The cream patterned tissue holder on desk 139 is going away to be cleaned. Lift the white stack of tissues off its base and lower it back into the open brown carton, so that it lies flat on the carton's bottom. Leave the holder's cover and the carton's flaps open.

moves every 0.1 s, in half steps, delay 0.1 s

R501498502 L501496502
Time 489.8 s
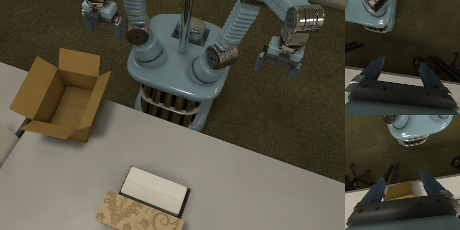C564 R447691418500600500594500466094e462669488 L586691383500600500594500466094e576670453

R499494503 L499492503
R499484503e500488500 L499484503e500488500
R499478503e501480502 L499478503e499480503
R501482502e501480502 L501482502e499480503
R501492502
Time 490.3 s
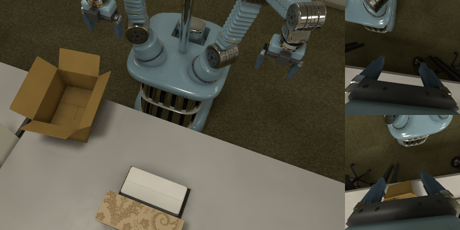C564 R447688418500600500594500466094e462667487 L586689384500600500594500466094e576668453

hold
hold
hold
L481502482498510496460
L461508462496520491460
L439514442492530486460
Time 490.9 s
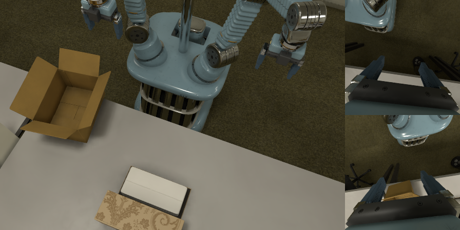C564 R447688418500600500594500466094e462666487 L585689382501600500594500465087e576667453

L428516431491534484460
L422518423488538483460
L420520419486538484460
L418518418485540487470
L419518420485540487500
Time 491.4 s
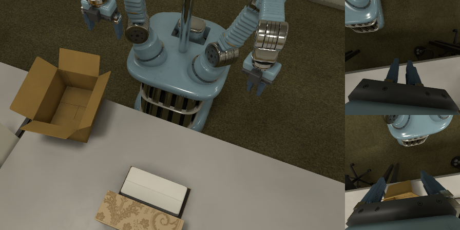C564 R447688418500600500594500466094e462666487 L569694365513599491579484440016e582669440

L420518419484538488500
L418518418484538488500
L417518416483540490500
L415518417483540490500
L416518419481538491500e471532425
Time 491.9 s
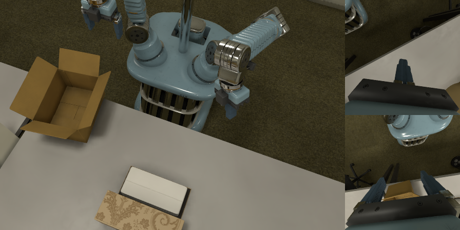C564 R447688418500600500594500466094e462666488 L547699342518594472549467420000e582677413

L415518417479540492500e467534429
L415518417480540494500e466532438
L415516417479540496500e462530445
L413516418479538496500e462530449
L416516419479538496500e461534452
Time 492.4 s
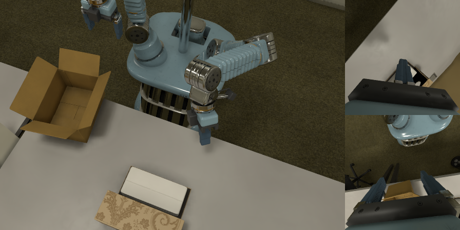C564 R447688418500600500594500466094e462666488 L528704323512588455522453414000e575684400

L412516419478540499500
L413516418478540501500
L413516418478540501500
L414516420479538503500
L419514426480536504500
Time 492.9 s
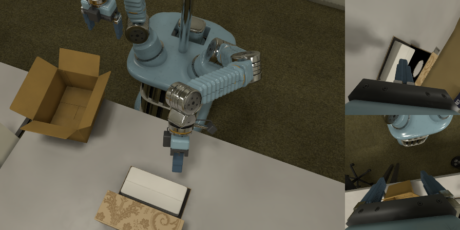C564 R447688418500600500594500466094e462666488 L507709302495579439494439421000e564692388

L428512436480532504500
L444508448485526505500
L458506464488518503500
L478500479493510503500
L492498492
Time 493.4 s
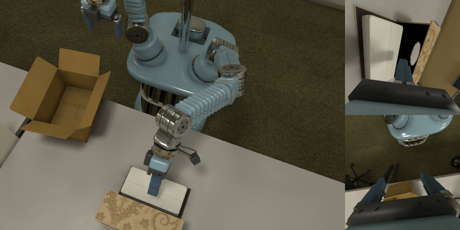C564 R447688418500600500594500466094e462666488 L491712287477571433477429433000e555701381

hold
hold
hold
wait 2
L502492504
hold
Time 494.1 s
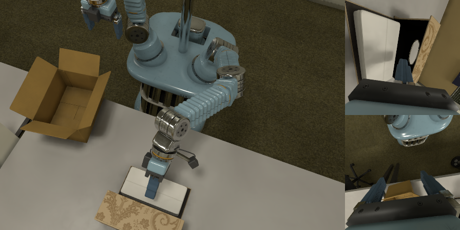C564 R447688418500600500594500466094e462666488 L490712286475569432477428435000e554702381

hold
hold
L496514491504500498500
L492532482505500496500
L485544472505500496500
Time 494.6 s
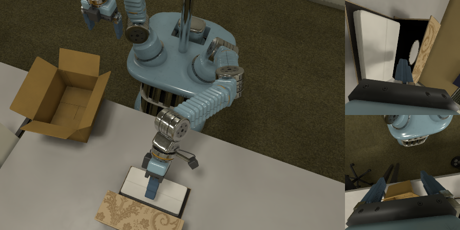C564 R447688418500600500594500466094e462666488 L489715284476571434476430433000e551704380

L487542471
L489542474502500499500
L495540485502500499500e489530485
L508526514507496495500e508510492
L519512542512494488500e519490503
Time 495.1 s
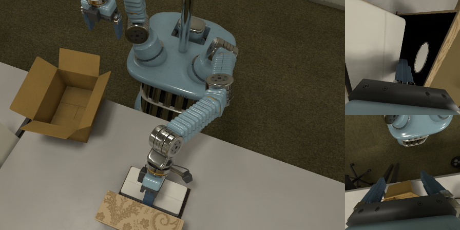C564 R447688418500600500594500466094e462666488 L487726280478574436475432431000e547710377

L526502559515494485500e519478509
L525504561517494484500e515480509
L524504555516494486500
L519500548515496489500
L514482531510498493500
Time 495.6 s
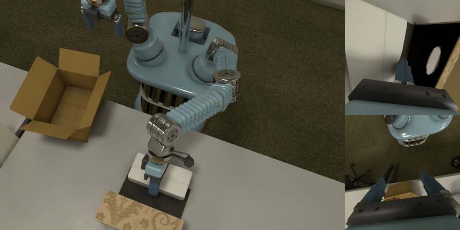C564 R447688418500600500594500466094e462666488 L492726292489582444472443423000e551705379

L505462517
L501450517501500497500
L502452530502500495540
L502462545504500494540
L503474556507500490540
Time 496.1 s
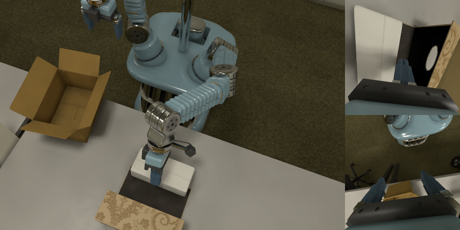C564 R447688418500600500594500466094e462666488 L494717300493585448470449420016e548700383

L501478561510500489540
L500476559516498486540
L499476551518498486540
L497478543518496487535
L498486529
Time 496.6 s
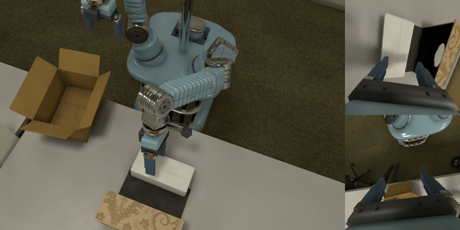C564 R447688418500600500594500466094e462666488 L493713312502590457466461415081e543697386

L499492513505498496500
hold
hold
hold
L508514503496504502500
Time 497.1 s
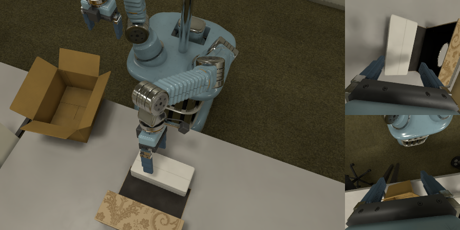C564 R447688418500600500594500466094e462666488 L493712314505592461466465413094e536698388

L511530504495506504500
L510532498504502500500
L500522489515496495500
L494530487519496494500
L500546489515496495500
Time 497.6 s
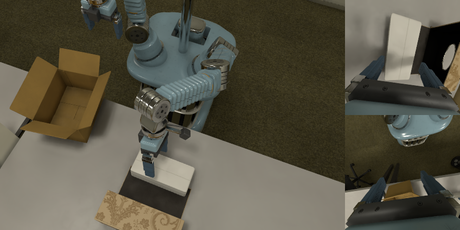C564 R447688418500600500594500466094e462666488 L493719313506594467465471411094e536701385

L505552491509498496500
L506548493505498498500
L502538495
L503530497e523514483
L502516499e517510488
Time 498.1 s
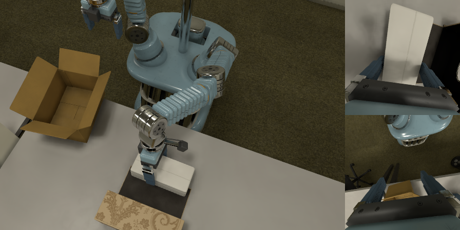C564 R447688418500600500594500466094e462666488 L494730310508596472466476409094e538704382

L503506501
hold
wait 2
L501496502500500500460
L501498502500500500460
L501498502500500500460
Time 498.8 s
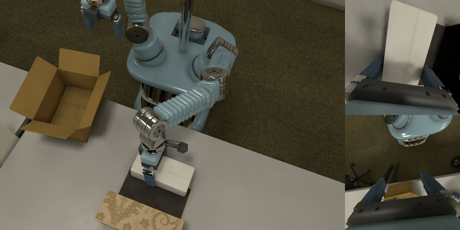C564 R447688418500600500594500466094e462666488 L494731310508596472466476409093e541705381

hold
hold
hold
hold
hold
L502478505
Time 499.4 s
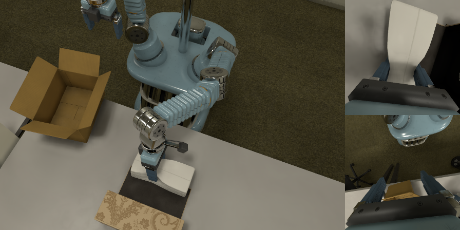C564 R447688418500600500594500466094e462666488 L494731310508596472466476409060e541705381

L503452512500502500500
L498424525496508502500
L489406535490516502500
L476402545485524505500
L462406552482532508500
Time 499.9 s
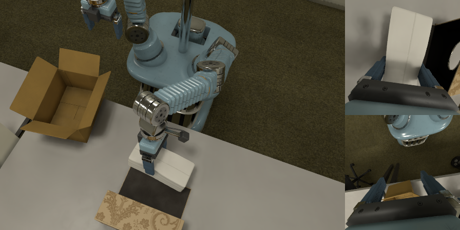C564 R447688418500600500594500466094e462666488 L492714316503594466458470414082e538698387

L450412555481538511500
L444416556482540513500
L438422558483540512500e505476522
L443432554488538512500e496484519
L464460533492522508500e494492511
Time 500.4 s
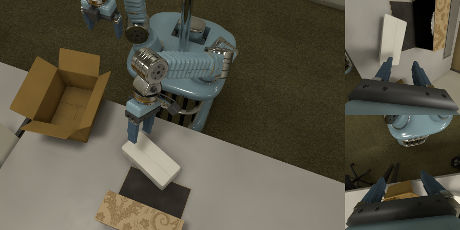C564 R447688418500600500594500466094e462666488 L479696329484588455438456435053e542691393

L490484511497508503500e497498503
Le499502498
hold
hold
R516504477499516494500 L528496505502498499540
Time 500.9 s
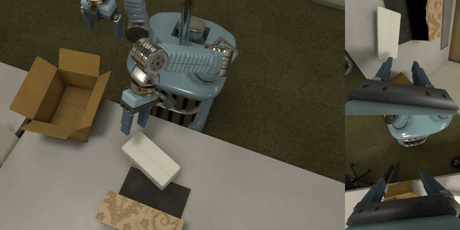C564 R447688418500600500594500466094e462666487 L476693331479587455435453440053e541690394

R533510450498534490500 L556496508504494498500
R549512424497552484500 L589496509506490499500
R557512407496562480500 L603496511508488499500
R559516395497566477500 L613494513508488499500
R557518392497568479500 L613496513510488498500e588486516
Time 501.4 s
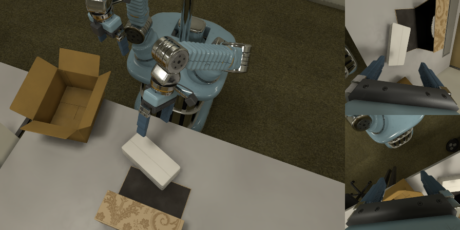C564 R457691402511599497575489435094e469666476 L494693333483589457439456434093e556687395

R553518393497566479500 L611496514510488498500e581490519
R550520390495566478500 L611496514510488498500
R546522392495564478500 L611494514510490498500
R544526391496562480500 L611494514510490498500
R540528388494562481500 L610494512510488498500
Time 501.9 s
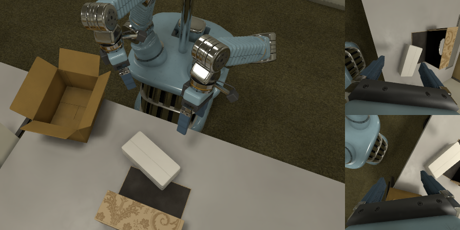C564 R470696376524596486527480406094e479672455 L521692336487592462445462426093e577683402

R537530387494562481500 L609494513508488499500
R535530391491560480500 L600494513509488500500e543492538
R534532389489560481500 L589496513508490499500e535494530
R533532387490560483500 L572496510506492499500
R530530390490558483500 L550496509504496498500
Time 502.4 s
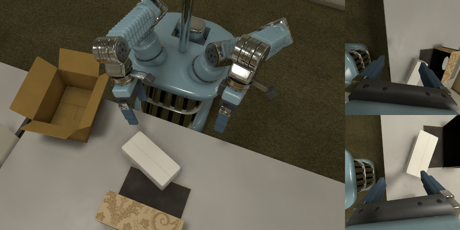C564 R480706346526590467468475408094e485684436 L548692340491594468453468418093e590679415

R526528396489554485500 L527496506
R521522405488550488500 L510498502502498499500
R519516424489540490500 L501498502
R512510444490530493500
R507502471494516496500
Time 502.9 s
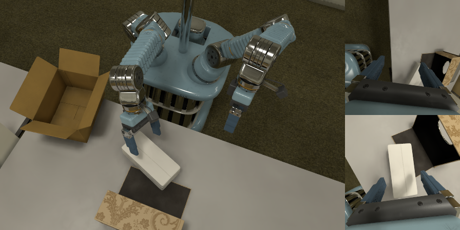C564 R486712326520586453436475427094e487692426 L551692340491595470454469417093e591679416

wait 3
L499496503
hold
R499496503
R498494505
hold
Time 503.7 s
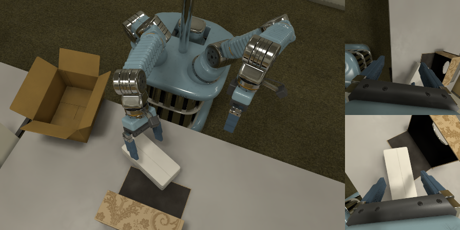C564 R486712323519585450433474431094e487694425 L551692340491595470454469417093e591679416

hold
hold
R502512499503498497500
R503528497506496493500
R505538491508496494500
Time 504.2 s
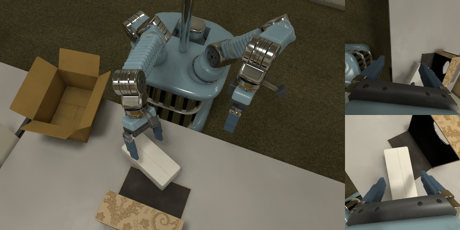C564 R487713323520585451433476430094e487694425 L551692340491595469454469417093e591679416

R506538489509496496500
R508540488506496499500
R505542487
R507540490
R505538491
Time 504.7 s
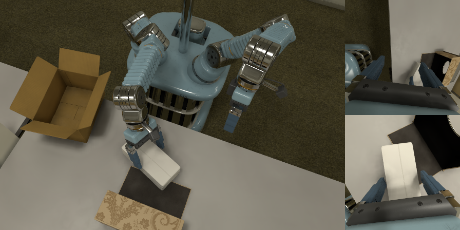C564 R488724319523587457434481427094e486699420 L551692340491595470454469417093e591679416

R506532493
R504522494
R502512499
hold
R501498502
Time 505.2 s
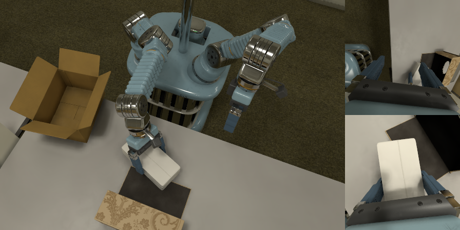C564 R489731318523587456434481427094e489701419 L551692340491595470454469417093e591679416

hold
R499498503500500500460
R499498503500500500460
hold
hold
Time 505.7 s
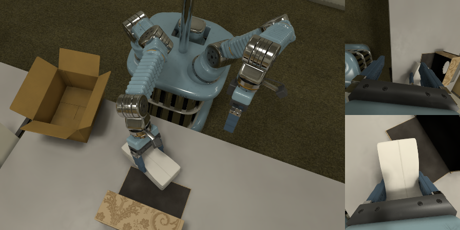C564 R490731318523587456434481427069e489701420 L551692340491595470454469417093e591679416

hold
hold
hold
R499498503500500500493
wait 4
R496474506
R494448511498504501500
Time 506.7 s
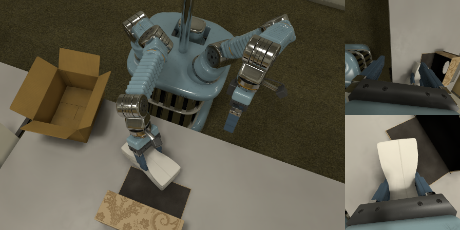C564 R489730318523587457434481427059e489701419 L551692340491595470454469417093e591679416

R487418521495510502500
R484400529493516503500
R478392534493526503500
R471394537493532503500
R464398542493538503500
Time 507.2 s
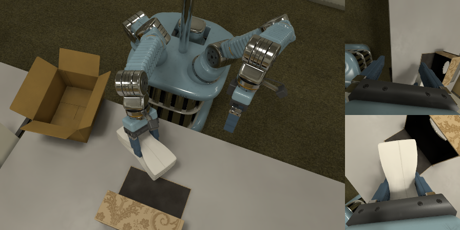C564 R486710323515586450425477438059e487696423 L551692340491595470454469417093e591679416

R456402548495540502500
R448410549497540503500
R441414550497540503500
R428426554496540502500
R418442556497536499500
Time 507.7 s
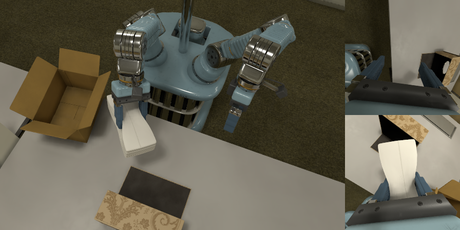C564 R473688334495584445410472467059e482689428 L551692340491595470454469417093e591679416

R407456557499534498500
R400472555498530496500
R398486552498528495500
R397494550495526493500
R402506546496524495500
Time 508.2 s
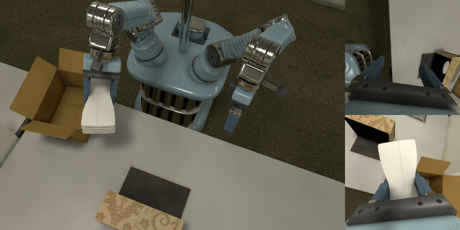C564 R449680347483583447403476493059e480683435 L551692340491595470454469417093e591679416

R413512541496522495500
R433514532498516496500
R451512522499512498500
R473506512
R490500507
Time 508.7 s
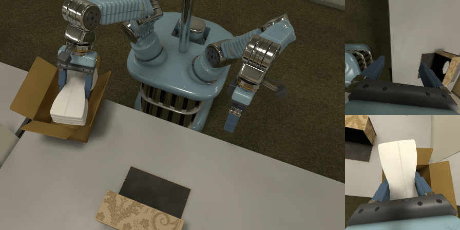C564 R431684354478582448403479508059e481680440 L551692340491595470454469417093e591679416

hold
hold
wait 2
R480504515501506497500
R460514529507510497500
R439530545513516494500
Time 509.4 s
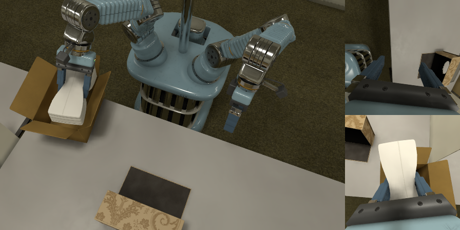C564 R429685355477583449403480510059e480680440 L551692340491595470454469417093e591679416

R431546552516520493500
R440564542514518492500
R459572525511510495500
R480570509504504498500
R493560503
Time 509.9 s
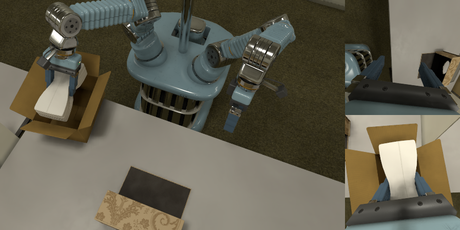C564 R416697363476589461403483519059e479681438 L551692340491595470454469417093e591679416

R500552500
R500550500499500498500
R501550502501500497500
R499550503503500497500
R501548502
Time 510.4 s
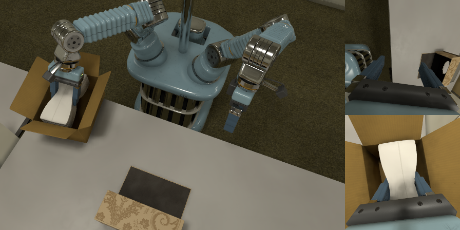C564 R416712363477589461403484520059e485682438 L551692340491595470454469417093e591679416

R501548502
R501548502497500499500
R499546503493500499500
R499540503493500499500
R499532503494500501500
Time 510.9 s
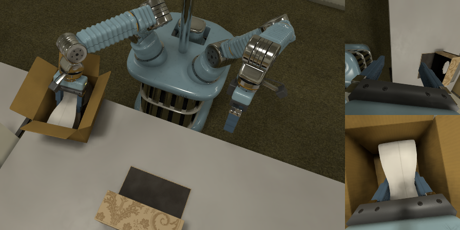C564 R416725363478589460403485520059e489684438 L551692340491595470454469417093e591679416

R501518502496500500500
hold
hold
hold
R499498503500500500528
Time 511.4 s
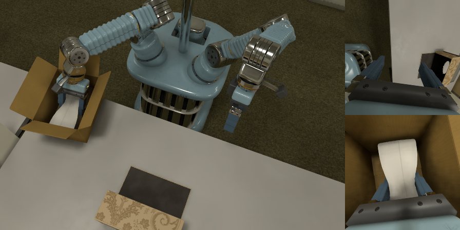C564 R416729363478588458403486520059e490683439 L551692340491595470454469417093e591679416

hold
hold
hold
R500490500499496498500
R504478498500488496500
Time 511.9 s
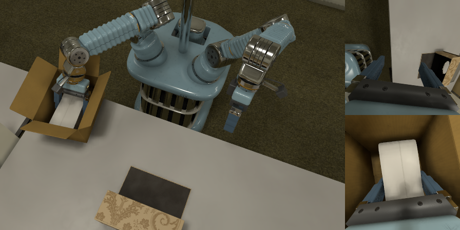C564 R416730363478588458403486520087e490684439 L551692340491595470454469417093e591679416

R507458497503480492500
R509438496506474489500
R507420497504474489503
R502408499504480494500
R501398502501488497503
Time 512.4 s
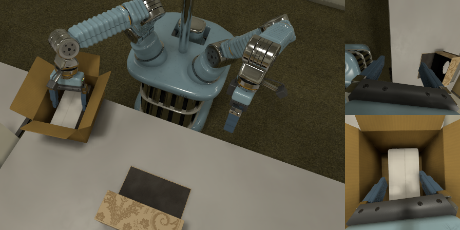C564 R418716362492590458400492502090e478679440 L551692340491595469454469417093e591679416

R499392503
R505392515497498499500
R514398537
R525408561495500502500
R531416574495500502500
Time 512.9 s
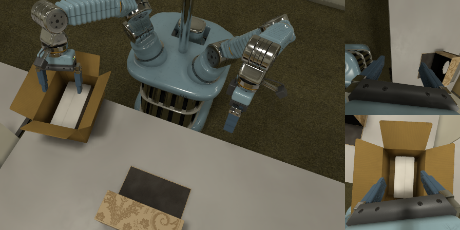C564 R419691366494590458400493498093e471676445 L551692340491595470454469417093e591679416

R531426576495500502500
R529436570494500501500
R525446561
R519458548496500502500
R512472532
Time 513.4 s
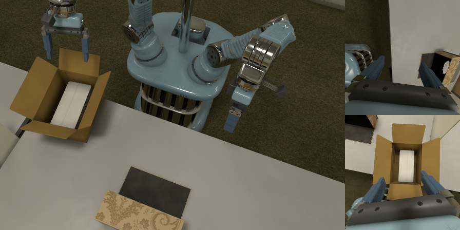C564 R426676382493588453400491498093e474671456 L551692340491595470454469417093e591679416

hold
hold
hold
R499498503
hold
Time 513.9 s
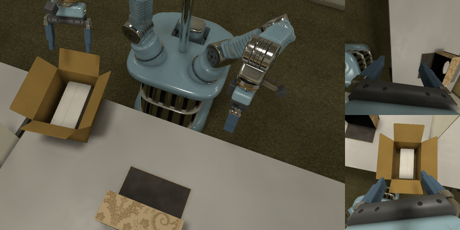C564 R427673386492588453400490498093e475670459 L551692340491595470454469417093e591679416

hold
hold
hold
hold
hold
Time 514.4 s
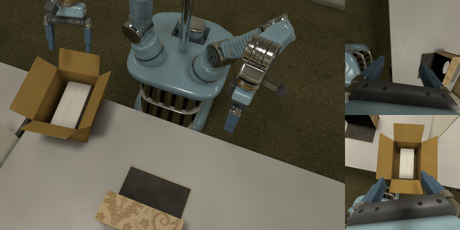C564 R427673386492588453400490498093e475670459 L551692340491595470454469417093e591679416

hold
hold
hold
hold
hold
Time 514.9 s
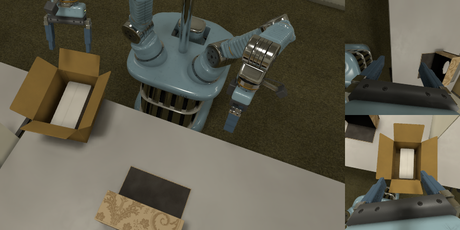C564 R427673386492588453400490498093e475670459 L551692340491595470454469417093e591679416

done
